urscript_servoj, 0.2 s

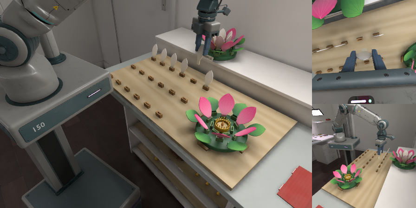R joints -47 54 28 71 -26 64 11, 349 556 180, -1 -4 -100, 92 -39 0, 38. Torso joints 573. Base. Camera 689 -186 549, -48 61 -63, 79 61 -2
servoj([-0.8222, 0.9379, 0.4949, 1.2406, -0.4453, 1.1096, 0.1909])
rq_move(167)
set_torso([0.573])
set_base([0.000, 0.000, 0.0000])

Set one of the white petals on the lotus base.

servoj([-0.7493, 0.8923, 0.4730, 1.2732, -0.4084, 1.1105, 0.2299])
rq_move(172)
set_base([0.000, 0.000, -0.0002])
